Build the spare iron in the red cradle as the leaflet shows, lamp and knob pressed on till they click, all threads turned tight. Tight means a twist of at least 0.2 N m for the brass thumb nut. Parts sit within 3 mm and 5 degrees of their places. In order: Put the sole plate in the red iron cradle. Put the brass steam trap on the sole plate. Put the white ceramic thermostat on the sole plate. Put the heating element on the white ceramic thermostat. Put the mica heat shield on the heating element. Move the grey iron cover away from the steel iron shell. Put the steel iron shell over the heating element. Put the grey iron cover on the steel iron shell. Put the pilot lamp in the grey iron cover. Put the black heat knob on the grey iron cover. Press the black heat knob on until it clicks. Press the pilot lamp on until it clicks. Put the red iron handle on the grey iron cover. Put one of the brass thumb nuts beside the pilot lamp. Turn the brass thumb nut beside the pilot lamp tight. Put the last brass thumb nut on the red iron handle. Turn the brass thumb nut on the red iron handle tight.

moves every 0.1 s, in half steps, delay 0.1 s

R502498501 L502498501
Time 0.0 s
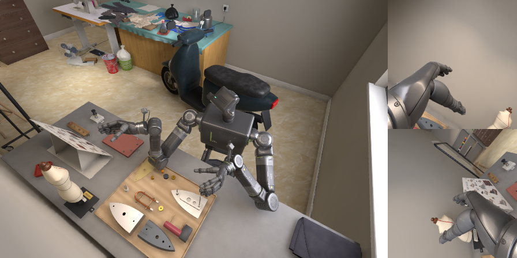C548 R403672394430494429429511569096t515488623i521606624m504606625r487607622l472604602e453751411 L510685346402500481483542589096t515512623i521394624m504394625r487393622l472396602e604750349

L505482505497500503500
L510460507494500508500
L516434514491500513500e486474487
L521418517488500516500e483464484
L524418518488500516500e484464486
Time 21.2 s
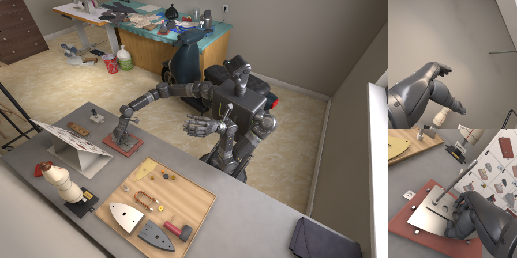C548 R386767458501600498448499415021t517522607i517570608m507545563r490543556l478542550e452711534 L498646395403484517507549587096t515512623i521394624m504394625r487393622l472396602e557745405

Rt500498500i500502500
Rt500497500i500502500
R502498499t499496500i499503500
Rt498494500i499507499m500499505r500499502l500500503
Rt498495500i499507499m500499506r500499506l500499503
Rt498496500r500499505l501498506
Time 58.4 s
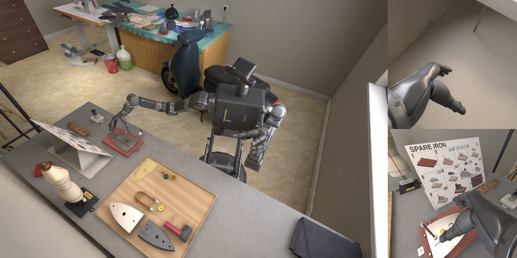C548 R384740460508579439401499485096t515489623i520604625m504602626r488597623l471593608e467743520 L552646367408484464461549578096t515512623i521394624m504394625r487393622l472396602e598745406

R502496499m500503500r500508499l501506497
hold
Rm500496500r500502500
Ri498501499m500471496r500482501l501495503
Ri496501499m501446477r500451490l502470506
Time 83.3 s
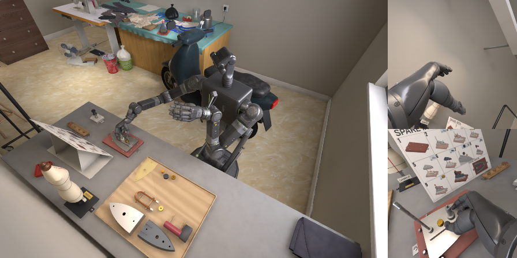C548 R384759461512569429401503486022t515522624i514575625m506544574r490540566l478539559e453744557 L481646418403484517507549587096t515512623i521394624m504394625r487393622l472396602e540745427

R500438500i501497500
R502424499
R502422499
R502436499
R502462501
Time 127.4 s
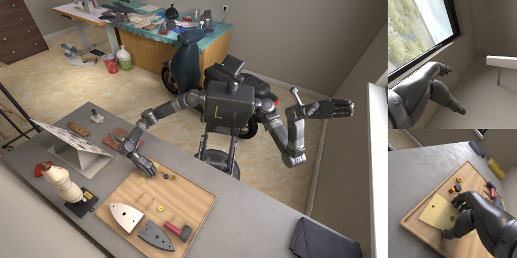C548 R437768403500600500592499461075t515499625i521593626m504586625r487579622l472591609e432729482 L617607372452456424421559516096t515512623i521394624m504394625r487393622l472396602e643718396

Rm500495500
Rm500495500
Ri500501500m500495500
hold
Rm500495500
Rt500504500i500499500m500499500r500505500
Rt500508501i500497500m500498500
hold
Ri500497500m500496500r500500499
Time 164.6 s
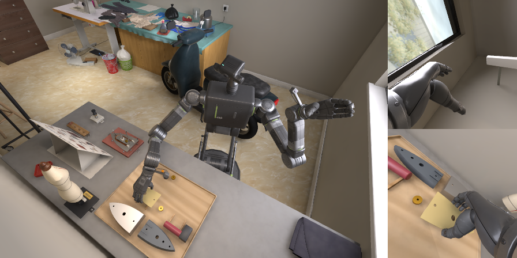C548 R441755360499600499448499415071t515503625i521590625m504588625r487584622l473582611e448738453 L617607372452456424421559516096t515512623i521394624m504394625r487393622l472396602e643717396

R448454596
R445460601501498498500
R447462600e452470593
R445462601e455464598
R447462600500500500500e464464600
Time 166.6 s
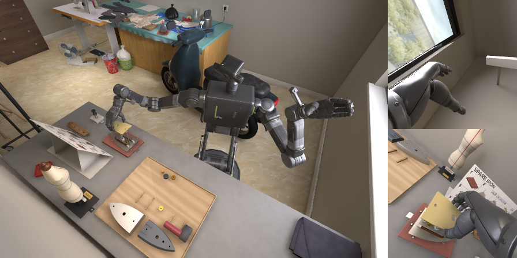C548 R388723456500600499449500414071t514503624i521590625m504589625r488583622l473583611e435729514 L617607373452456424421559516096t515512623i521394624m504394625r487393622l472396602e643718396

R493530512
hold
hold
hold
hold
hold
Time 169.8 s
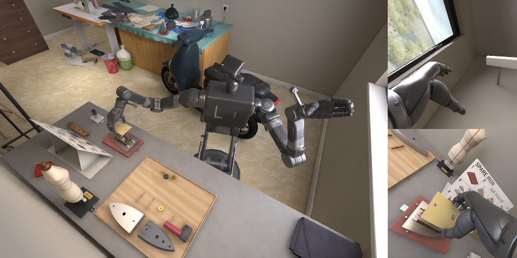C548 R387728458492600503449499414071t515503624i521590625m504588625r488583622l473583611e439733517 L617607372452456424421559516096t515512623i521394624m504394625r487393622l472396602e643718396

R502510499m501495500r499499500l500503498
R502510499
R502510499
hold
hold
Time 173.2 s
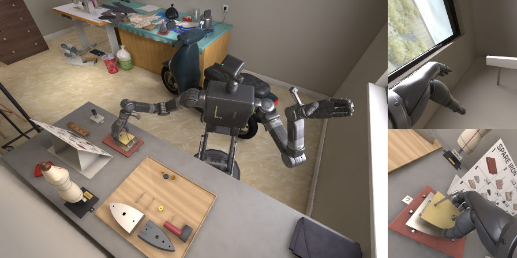C548 R386752458491600504449499414071t515503624i521590625m505589626r487583622l474584611e449745521 L617607373452456424421559516096t515512623i521394624m504394625r487393622l472396602e643718396

R502510499
R502510499
R501510498
R501510498
R502508499
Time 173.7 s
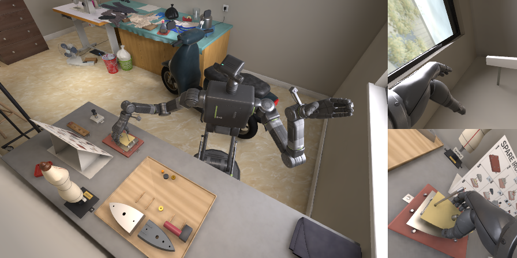C548 R386755458491600504449499414071t515503624i521590625m505589625r488583622l473584611e451746521 L617607373452456424421559516096t515512623i521394624m504394625r487393622l472396602e643718396

R502508499
R502510499
R502510499
hold
hold
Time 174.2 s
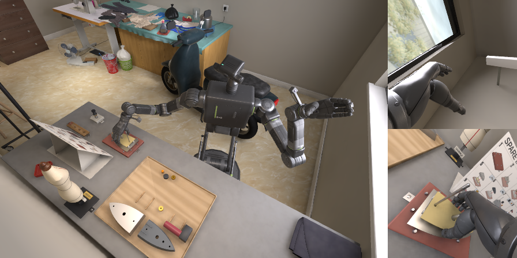C548 R386758458491600504449499414071t515503624i521590625m505589625r488583622l473584611e452747521 L617607373452456424421559516096t515512623i521394624m504394625r487393622l472396602e643718396

R502498499
hold
Rt502518500r500499500l499501499
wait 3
Ri499490501
Rt501509501i499500499m500500499r500501500
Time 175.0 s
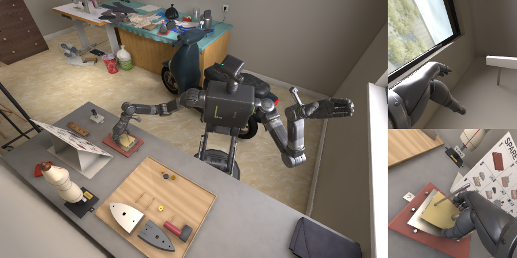C548 R386758458491600504449499414071t515503624i521590625m505589625r487583622l473582611e452748521 L617607373452456424421559516096t515512623i521394624m504394625r487393622l472396602e643718396

Rt503489500i500518495m500508498r500509499l498510497
Rt500471491i500530488m499527492r500523496l497522491
Rt499464484i501532485m499537485r500533491l497533483
Rt497472484m500529488r500534487l497536475
Rt498485489i500512492m500515492r500523489
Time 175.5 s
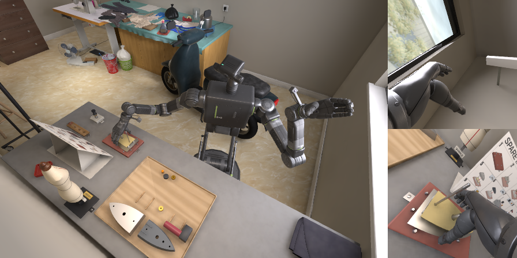C548 R386758458491600504449499414096t516479619i521617615m504612619r487604618l471599605e452748521 L617607373452456424421559516096t515512623i521394624m504394625r487393622l472396602e643718396

Rt500494495i500506496m500507495
Rr500508495l500504495
Rt500499498
Re506518476
Re508530456
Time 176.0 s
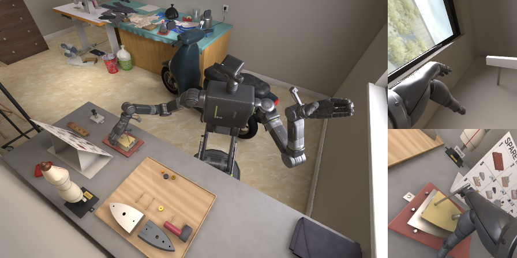C548 R386758458491600504449499414096t515464607i521629607m504630608r487630606l469625584e452748521 L617607373452456424421559516096t515512623i521394624m504394625r487393622l472396602e643718396

Re511536443
Re511530443
Re509522452
hold
R502498499
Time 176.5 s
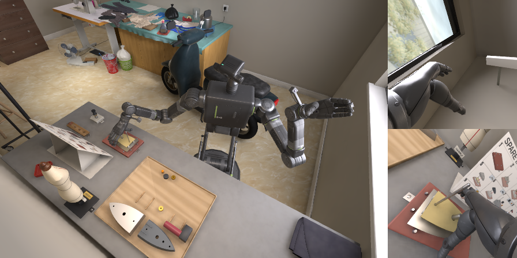C548 R386758458491600504449499414096t515464606i521629607m504630608r487631605l469625584e455755509 L617607372452456424421559516096t515512623i521394624m504394625r487393622l472396602e643717396

hold
hold
R502470499
R502440499
R502408499
R501396498e444446501
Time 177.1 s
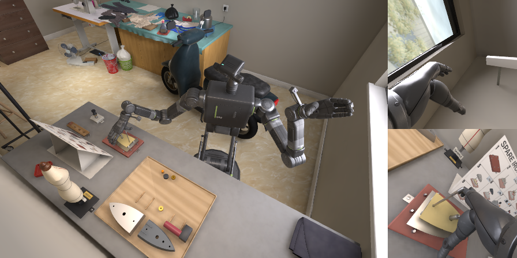C548 R386753458491599504449499414096t515464606i521629607m504630608r487631605l469625584e452753508 L617607372452456424421559516096t515512623i521394624m504394625r487393622l472396602e643718396

R504388486500502500500e438426522
R508394471499502498500e438418524
R516418439499504498500e449428502
R521452413498506499500e461448480
R524486395498508499500
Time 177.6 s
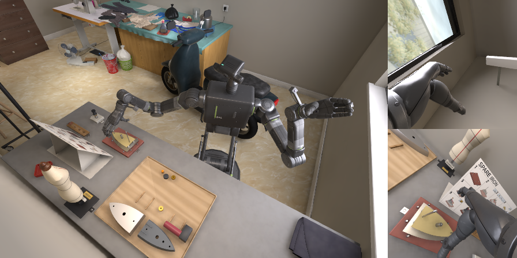C548 R388729453492600504448500415096t515464606i521629607m504630608r487631605l469625584e438736510 L617607373452456424421559516096t515512623i521394624m504394625r487393622l472396602e643717396

R525508389497508497500
R525520389497508497500
R525522389497508497500
R525524391498510499500
R525524389498510499500e479470450
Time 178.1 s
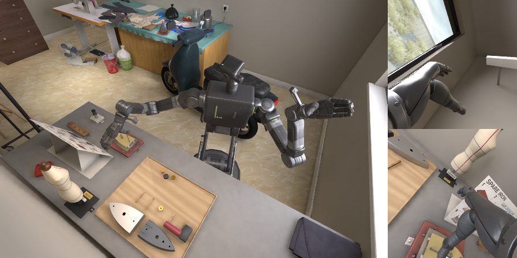C548 R394730426494600504442500419096t515464606i521629607m504630608r487631605l469625584e432728503 L617607372452456424421559516096t515512623i521394624m504394625r487393622l472396602e643718396

R527526388496508499500e486482435
R525530389495508497500e495498423
R523542398496508499500
R520552411498506499500
R518558441
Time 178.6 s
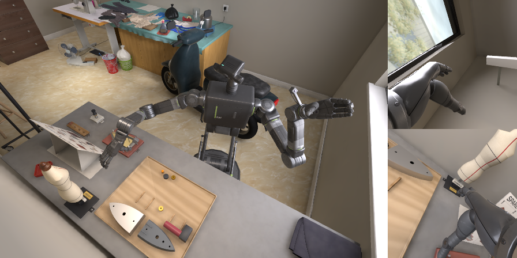C548 R399738400496600503435500424096t515464606i521629607m504630608r487631605l469625584e429724487 L617607372452456424421559516096t515512623i521394624m504394625r487393622l472396602e643717396

R512552468
R506532490498500501500
hold
hold
hold
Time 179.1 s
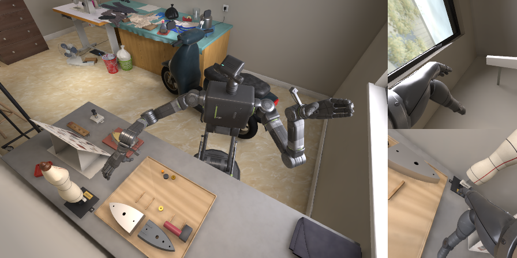C548 R401749392497600502435500424096t515464606i521629607m504630608r487631605l469625584e432729481 L617607372452456424421559516096t515512623i521394624m504394625r487393622l472396602e643717396

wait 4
R501496504
hold
hold
hold
B500500501
B500500510
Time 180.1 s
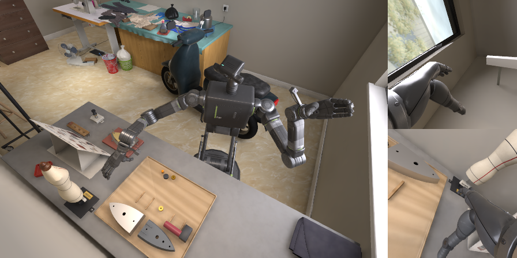C548 R401748392497600502435500424096t515464606i521629607m504630608r487631605l469625584e432729482 L617607372452456424421559516096t515512623i521394624m504394625r487393622l472396602e643717396

B500501527
B501502545
B501502558
B501502564
B500503563
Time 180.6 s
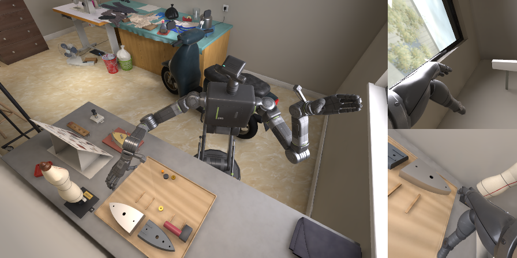C548 R414748374497600502444500417096t515464606i521629607m504630608r487631605l469625584e434729467 L630607379461456419419559507096t515512623i521394624m504394625r487393622l472396602e653718405

B500503554
B500502541
B500500523
hold
hold
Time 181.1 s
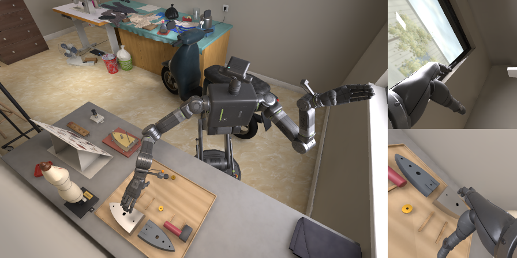C548 R437748350496600501459500409096t515464606i521629607m504630608r487631605l469625584e441729445 L649607392475456414419559493096t515512623i521394624m504394625r487393622l472396602e667717422

hold
hold
hold
R514500477500502500500t500503503i500497503m500497503r500496503l501497504
R528504451499504498500t500509508i500491508m500491508r500490508l502492509
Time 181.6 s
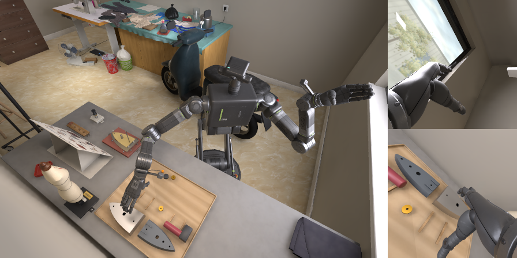C548 R436749351496600501459500409096t515464606i521629607m504630608r487631605l469625584e440729445 L649607392475456414419559493096t515512623i521394624m504394625r487393622l472396602e667717422

R544508421499508498500t501512510i500488510m500488510r500487510l502489511
R553510408499508498500t501510508i500487509m500488509r500488509l502489510
R559510400498508499500t500508505i500486509m500487508r500488508l501489509
R559510400498508499500i500487508m500488508r500488507l500490508
R557516401498510499500t500504502i500492505m500490505r500493504l500495504
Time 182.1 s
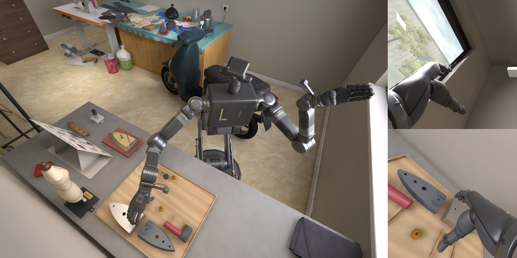C548 R446751332499600501454501411096t515476617i521615619m504616620r487616616l472611597e452730427 L649607392475456414419559493096t515512623i521394624m504394625r487393622l472396602e667717422

R553522408498510499500t500504502i500494503m500495503r500495503l500496503
R540530430t500506503m500497501r500497501
R525532456498504501500t500508504
R511522480t500502500i500498501m500498500
Rt501500500i500501500m500499500
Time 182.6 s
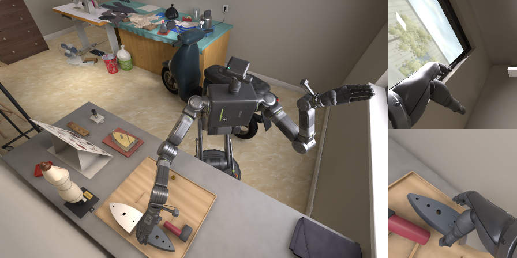C548 R457757313500600501448501414096t515484621i521605625m504606626r487606622l472604602e469726410 L649607392475456414419559493096t515512623i521394624m504394625r487393622l472396602e667717422

R501498502t500502501i501500500m500501500
Rt500507502i500497501m500499500
Rt499500500i500501500m500500499
Rt500501501i499500500m500501500
Rt500503501i500498500m500499500
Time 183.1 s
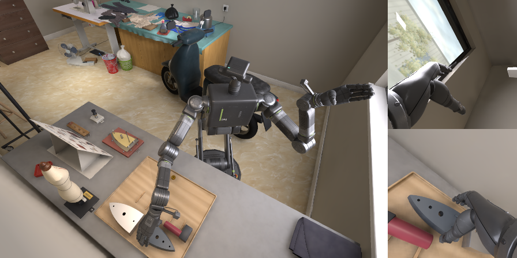C548 R458759312500600500448500415096t515490623i521603625m504605625r487606622l472604602e470726410 L649607392475456414419559493096t515512623i521394624m504394625r487393622l472396602e667717422

Rt500501501i500501500m500500501
Rt500505501i500498500m500497500
Rt500498500i500503499m500501500
hold
hold
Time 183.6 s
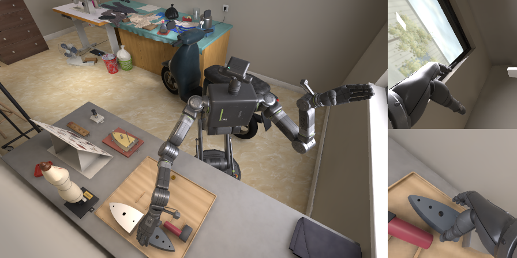C548 R458759312500600500448500415096t515490624i521603625m504604625r487606622l472604602e470727410 L649607392475456414419559493096t515512623i521394624m504394625r487393622l472396602e667717422

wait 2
R498514501
R496530501
R499536502499500498500
R499530502
R501522502
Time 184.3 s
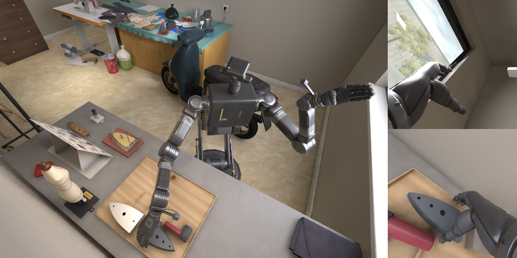C548 R457764312500600501448500415096t515489623i521605624m504606625r487606622l472604602e470728410 L649607392475456414419559493096t515512623i521394624m504394625r487393622l472396602e667717422

R501516502
hold
R501502502
hold
hold
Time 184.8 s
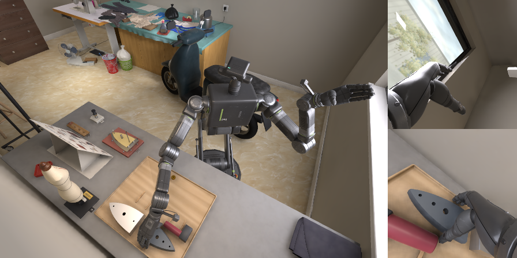C548 R457767312500600500448500415096t515489623i521605624m504606625r487606622l472604602e471729411 L649607392475456414419559493096t515512623i521394624m504394625r487393622l472396602e667717422

hold
Rt500509501i500498501m500495500r500495500l500498501
hold
Rr500495500
Rt500505500i500495500m500495500r500495500
Rt500506500i500496500m500495500r500495500
